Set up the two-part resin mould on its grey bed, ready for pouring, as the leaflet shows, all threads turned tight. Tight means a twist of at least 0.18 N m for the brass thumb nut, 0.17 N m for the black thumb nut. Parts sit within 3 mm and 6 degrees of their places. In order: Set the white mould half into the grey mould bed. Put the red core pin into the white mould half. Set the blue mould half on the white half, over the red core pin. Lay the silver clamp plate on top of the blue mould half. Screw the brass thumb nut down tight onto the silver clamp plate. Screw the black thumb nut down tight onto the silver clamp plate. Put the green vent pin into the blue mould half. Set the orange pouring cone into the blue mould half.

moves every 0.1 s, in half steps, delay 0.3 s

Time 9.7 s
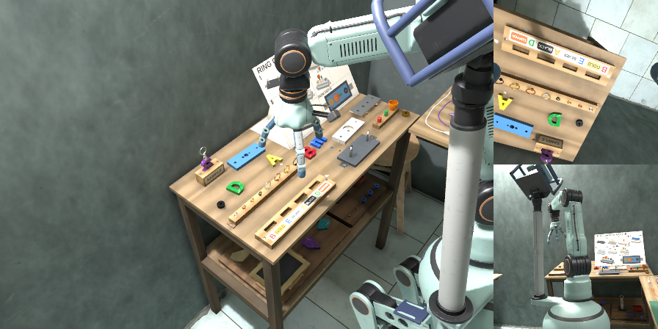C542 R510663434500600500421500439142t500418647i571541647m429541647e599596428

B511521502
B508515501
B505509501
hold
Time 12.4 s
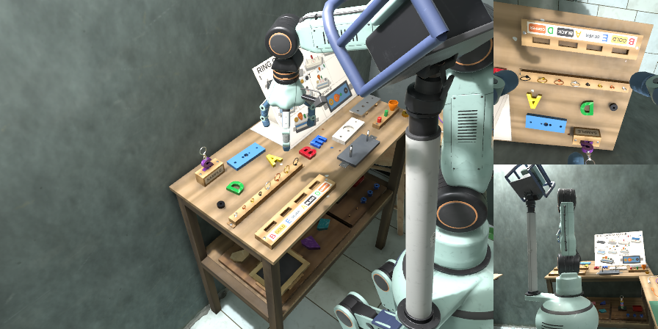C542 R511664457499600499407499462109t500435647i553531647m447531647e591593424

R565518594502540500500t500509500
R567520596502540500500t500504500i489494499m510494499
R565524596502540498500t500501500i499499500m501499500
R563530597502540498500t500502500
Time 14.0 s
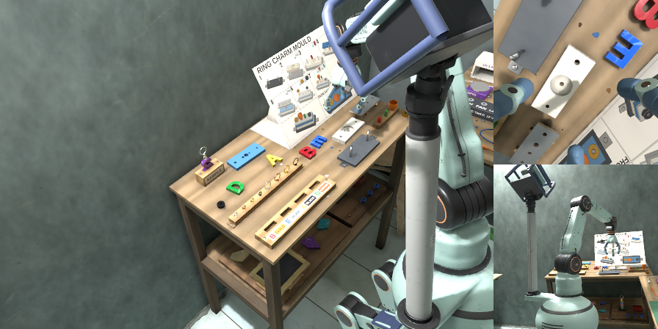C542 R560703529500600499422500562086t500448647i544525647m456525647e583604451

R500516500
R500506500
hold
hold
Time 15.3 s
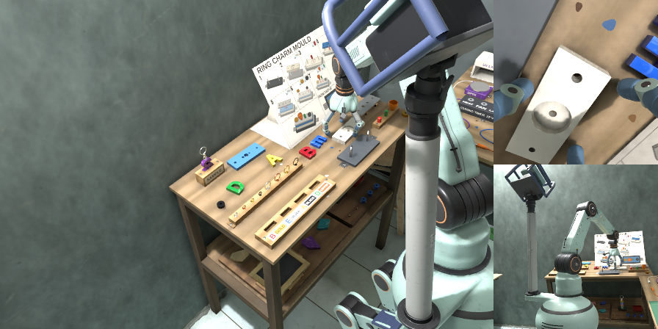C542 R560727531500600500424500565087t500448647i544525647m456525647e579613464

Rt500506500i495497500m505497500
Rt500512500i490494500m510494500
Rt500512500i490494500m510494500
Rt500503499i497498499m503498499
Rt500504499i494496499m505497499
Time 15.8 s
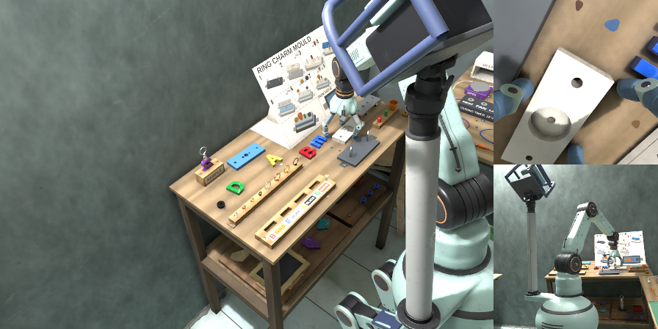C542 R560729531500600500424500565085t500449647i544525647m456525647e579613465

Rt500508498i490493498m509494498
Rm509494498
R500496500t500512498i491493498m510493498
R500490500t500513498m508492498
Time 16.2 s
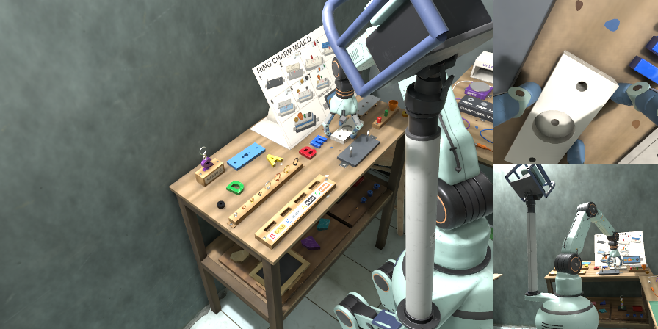C542 R560729531500600500424500565069t500456647i536522646m464521646e579613465

R500474498500502500500i495493498m506492498
R499454494t500511498i495492498m505492498
R496434480500502500500
R494424460500504500500m504491498
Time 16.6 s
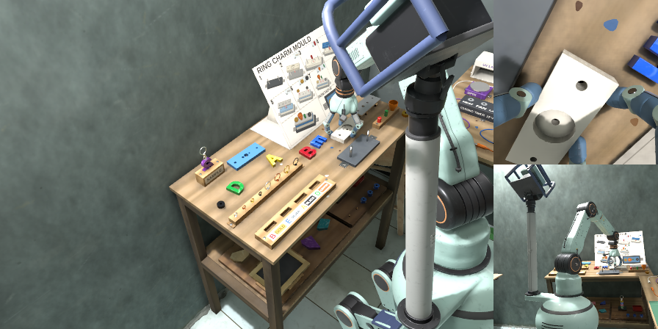C542 R560728531500600500424500565063t500457647i531520646m469520646e579613464

R490436437
R487460423498504498500i496491498m504491498
R487482427
R490498441500502500500t500512498i497491499m503491499
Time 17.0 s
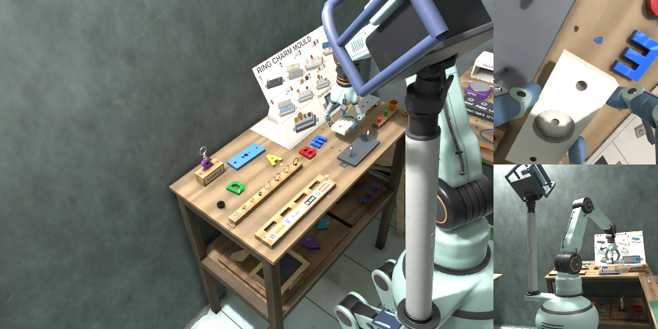C542 R559714525500600501426499567063t500457647i531520646m468520646e581607455

R493512467
R497520486
R500516498498500500500
R500506500i498492499m503491498
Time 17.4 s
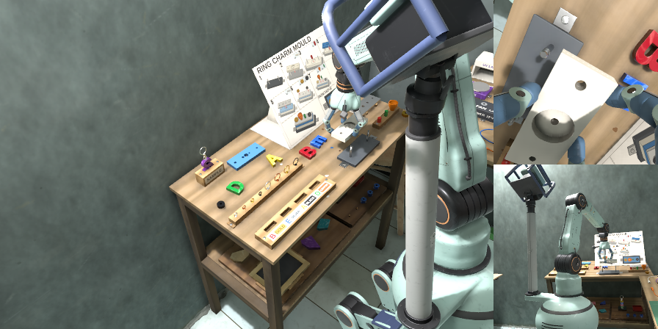C542 R557711510500600501427500569063t500456647i532519646m468519646e583600443

hold
hold
R517500490500500498500
R532500481502498498500
R536500479
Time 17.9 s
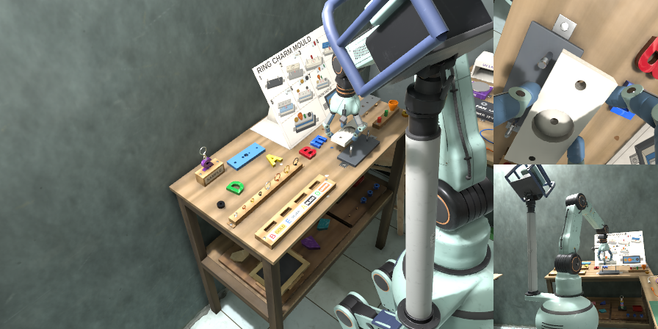C542 R557713510500600500427500569063t500456647i532519646m468519646e583600444

R530500481
R519502490
R508502495
hold
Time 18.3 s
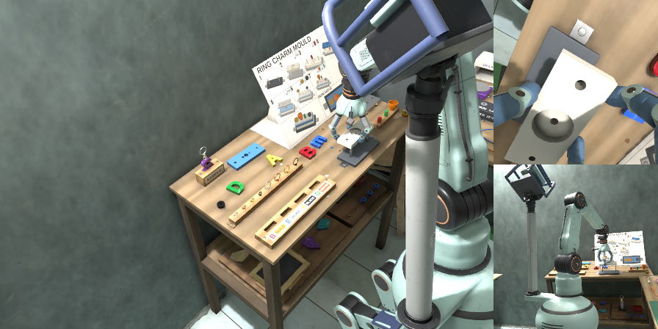C542 R562713506501600501427500568063t500456647i532519646m468519646e585598440

R500500500
hold
hold
hold
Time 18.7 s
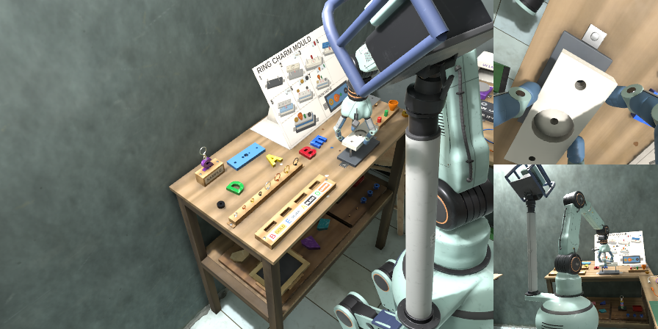C542 R565714505501600501427500568063t500456647i532519646m468519646e586598439

R500502500
R500506502
R500510502
R500510500
R500510498
R500510500
R500510500
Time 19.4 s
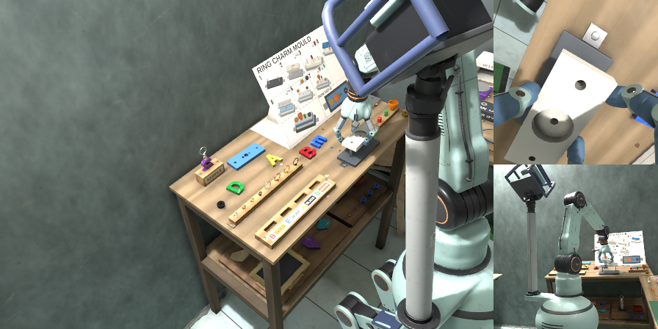C542 R565715505501600501427500568063t500456647i532519646m468519646e585598440

R500510500
R500510500
R500512500
R500512500
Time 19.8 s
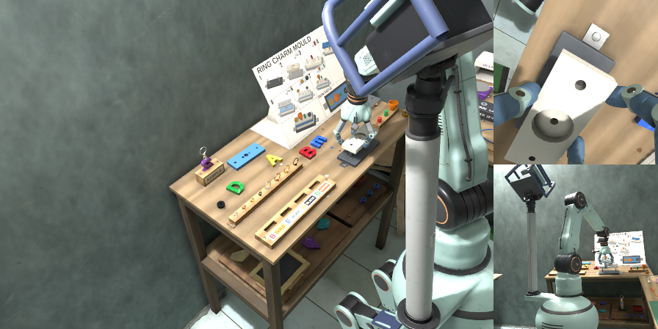C542 R565718505501600501427500568063t500456647i532519646m468519646e585599441

R500512500
R500512500
R500500500500500500500
hold
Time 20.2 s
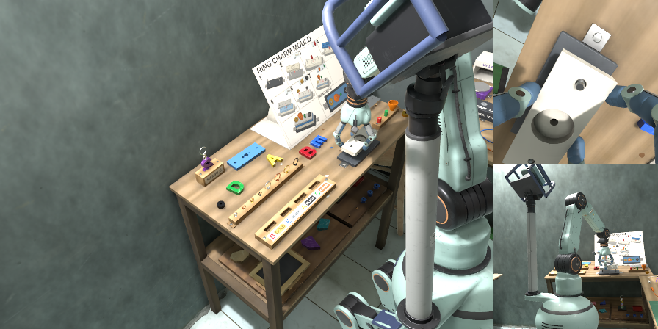C542 R565720505501600501427500568063t500456647i532519647m468519646e584599443

hold
hold
hold
hold
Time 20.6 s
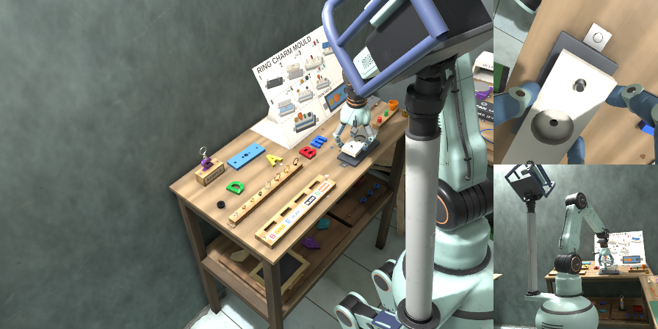C542 R565720505502600501427500568063t500456647i532519647m469519645e584600443

hold
R502500500
R502500498
hold
R500500498
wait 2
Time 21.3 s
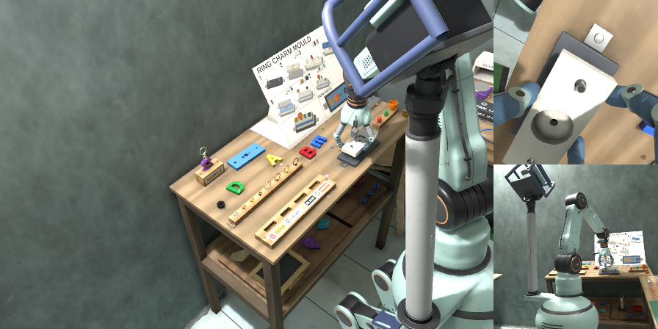C542 R565720505501600501427500568063t500456647i532519646m468519646e584600443

hold
R500500500
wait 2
R500502500
R500506500
R500510500
R500510500
R500510500
R500510500
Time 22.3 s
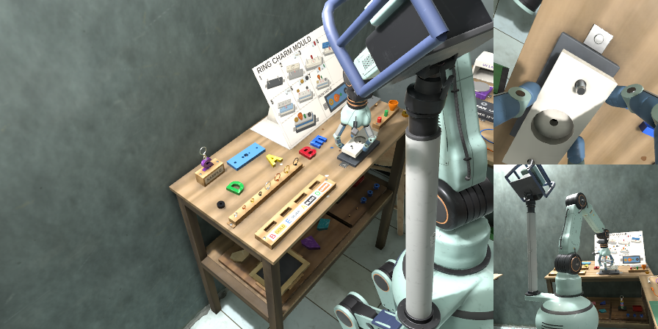C542 R565721505501600501427500568063t500456647i532519646m468519646e584600443

R500510500
R500510500
R500510500
R500510500
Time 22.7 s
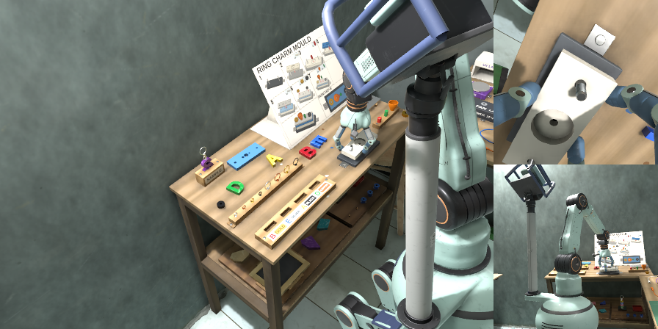C542 R565723505501600501427500568063t500456647i532519646m468519646e584600445

R500510500
R500510500
R500508500
R500498500
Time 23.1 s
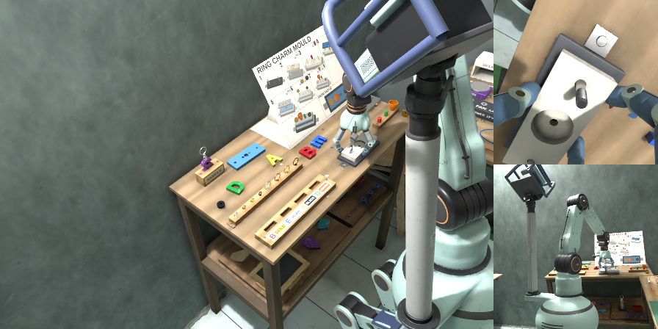C542 R565726505501600501427500568063t500456647i532519646m468519646e583601446

hold
hold
hold
hold
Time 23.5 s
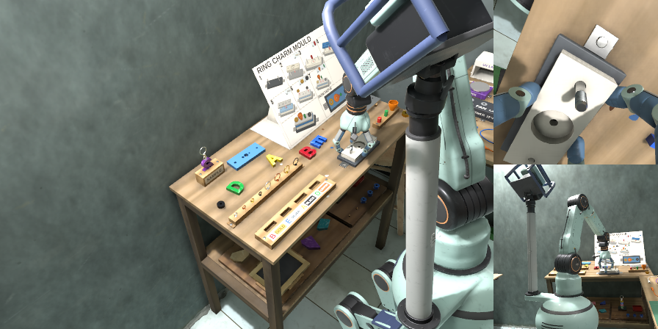C542 R565726505501600500427500568063t500456647i532519646m468519646e583601446

hold
R502502500
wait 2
R500502502
hold
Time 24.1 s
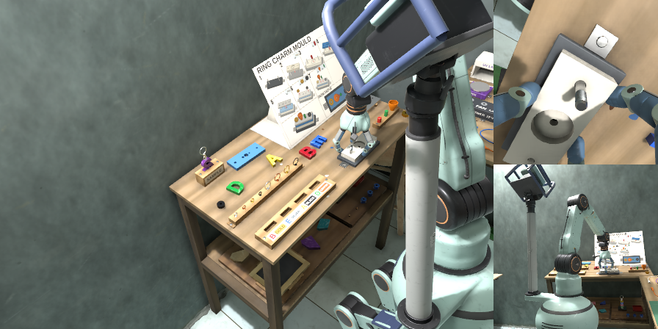C542 R565726505501600501427500568063t500456647i532519646m468519646e583601446

R502502502
hold
R500502500
R500504500
hold
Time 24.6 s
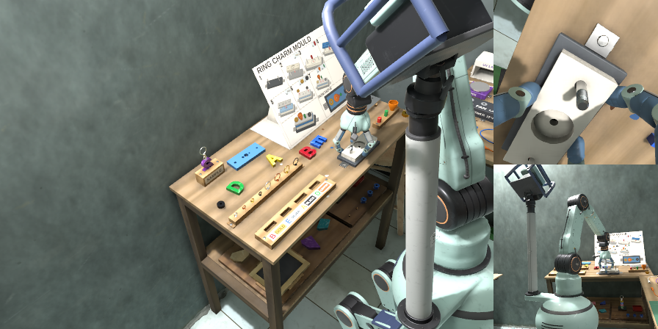C542 R565726505501600500427500568063t500456647i532519646m468519646e583602447

hold
Rt500507499i499496500m501496500
Rt500501500i500500501m501500500
Rt500498500i502501500m498501500
R500502500t500497500i503502500m497501500
R500498500
R500490500i503501500
R500466500t500501500
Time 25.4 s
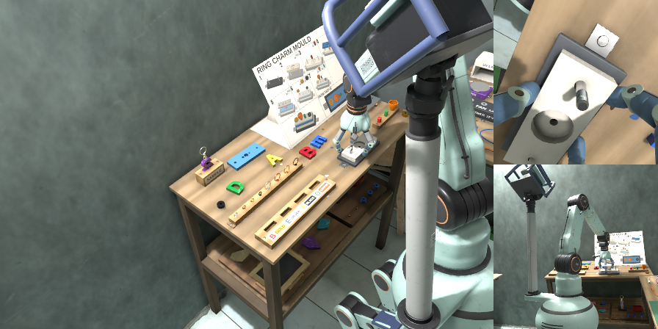C542 R565726505501600500427500568065t500454647i532520646m468520646e583602447

R504442504t500502500
R524432526i503501500m497502500
R547438554500498500500t500502500i503501501m496502500
R565460574498494500500i503501501
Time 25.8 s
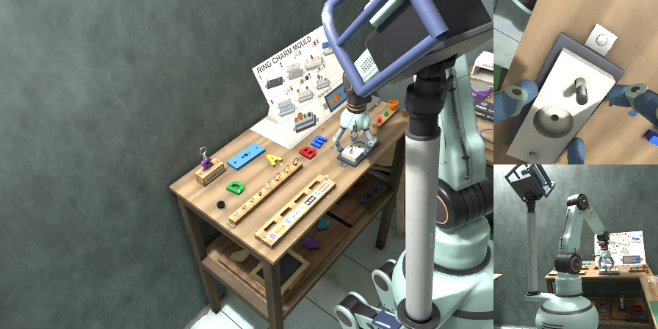C542 R565723505501600501427500568070t500453647i535521646m465520646e584600444

R576482587498494500500
R578494587500494500500
R574498582500494500500
R565502572500496500500
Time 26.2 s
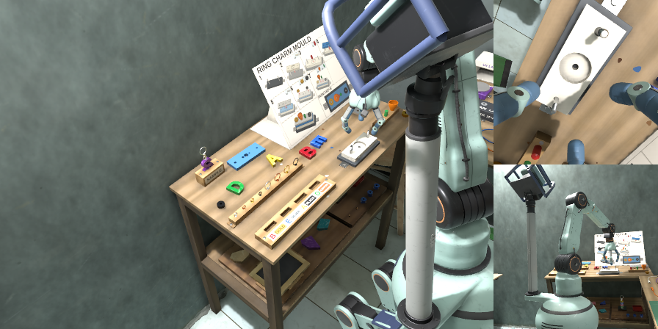C542 R574711515501600500425500566073t500455647i538522646m462522646e587600444

R552508557
R529518533502498498500
R511524513
R502516504
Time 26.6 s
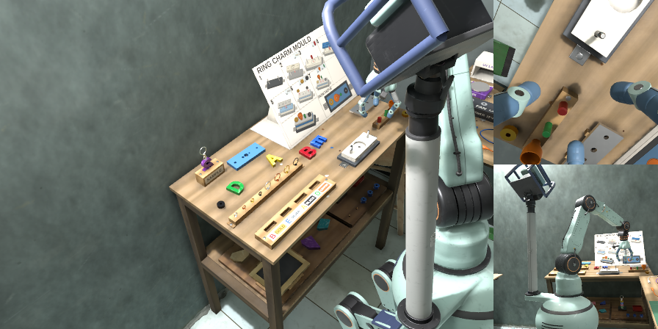C542 R590710533500600499423500563073t500455647i538522647m462522646e590606457

R500506500
hold
hold
R500506504t500506500i495497500m505497500
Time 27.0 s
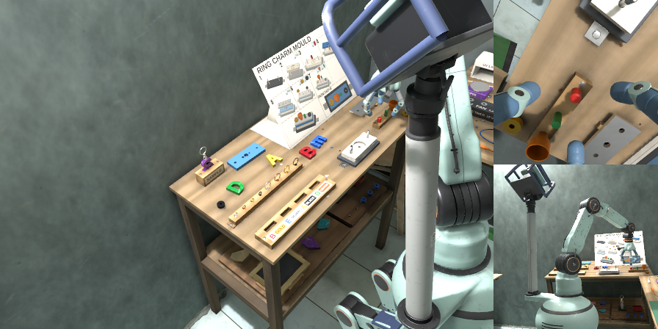C542 R594714538500600500422500563073t500455647i538522647m462522646e592609462

R501512506t500512500i490494500m510494500
R501516506t500512500i489494500m510494500
R501518506500500502500t500513500i489494500m510494500
R500520504t500513500i489494500m510494500
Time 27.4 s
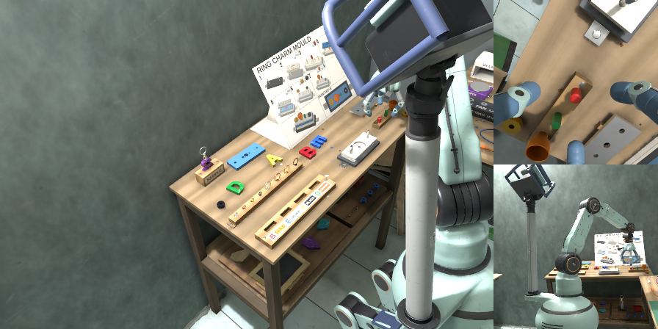C542 R594715538501600500422500563072t500456647i538522647m462522646e592609462

R500520502t500512500i489494500m510494500
R500518500t500506500i495497500m509495500
R500516500t500504500i495497500m504498500
R500514500t500502499i498498499
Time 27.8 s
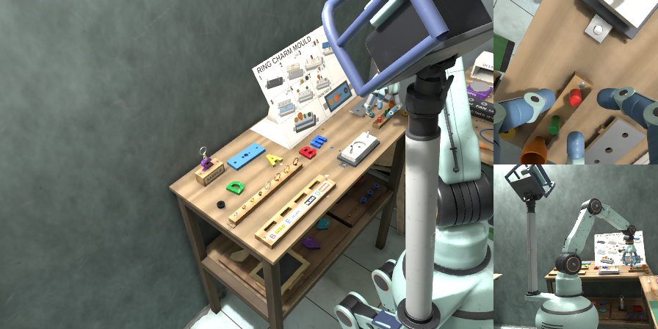C542 R594718539500600500422500563043t500472647i525515647m474515646e592611465

R500514500t500506498i493496497m505498498
R500510500t500501500i499499500m502499500
R500508500
R500506498m499500501
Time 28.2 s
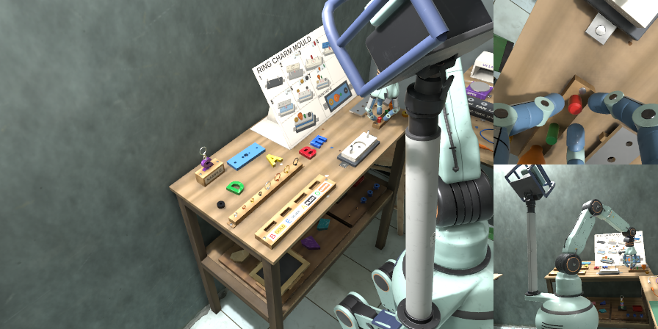C542 R594722539500600500422500563027t500479647i518511647m481511647e592612466

R500504498
R500502500t500499500
hold
hold
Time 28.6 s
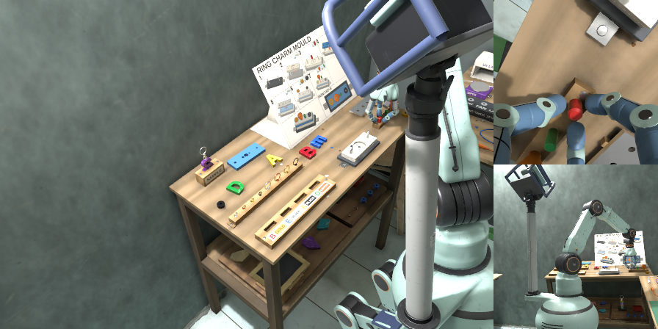C542 R594724539500600500422500563023t500481647i517510647m483510646e592612467

Rt500505500i495497500m504498500
hold
Rt500505500m504498500
Rt500505500i495497500m505497500
Rt500505500i495497500
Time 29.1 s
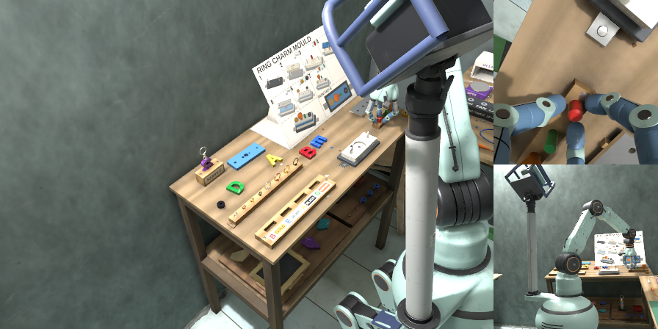C542 R594724539500600500422500563020t500482647i515509647m484509647e592612467

Rt500505500i495497500m505497500
Rt500503498i496498497m503498498
Rt500505496i492495494m507496495
Rt500509495i488493492m511493493
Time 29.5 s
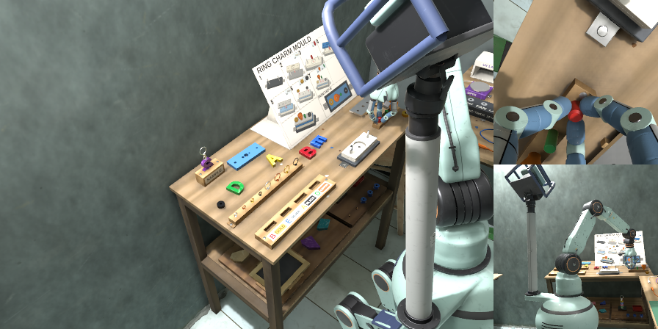C542 R594724539500600500422500563011t500487647i511507648m488507647e592612467

Rt500509495m512493493
Rm511494494
R500496500
R498490500
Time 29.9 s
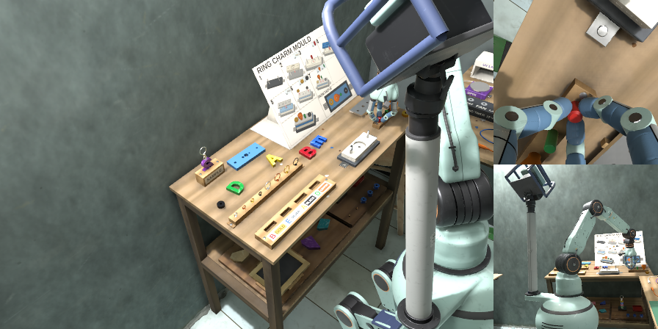C542 R594724539500600500422500563009t500487646i510506646m488506646e592612467

R498472498t500508496
R493452491
R477440466500504500500
R456442442
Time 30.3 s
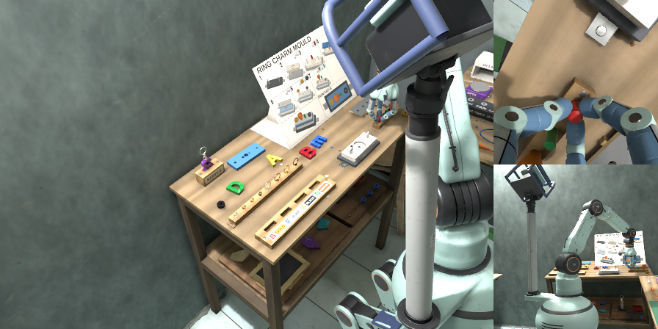C542 R594723539500600500422500563009t500488646i510506646m489507646e592612467

R443460423500506500500
R438482413498506500500
R438498413498506500500
R438510417498506500500
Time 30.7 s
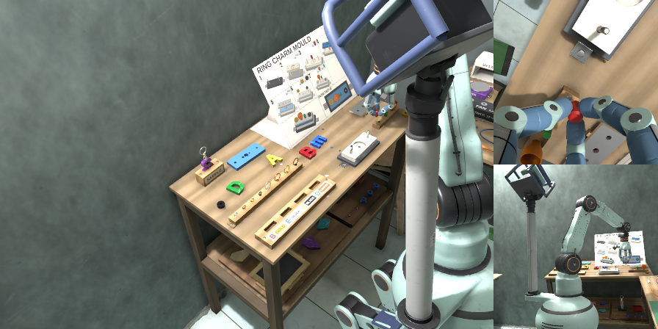C542 R587711530500600501424499565009t500488646i510506646m489507646e590605457

R450524432
R465532451500502500500
R482534476
R491532491
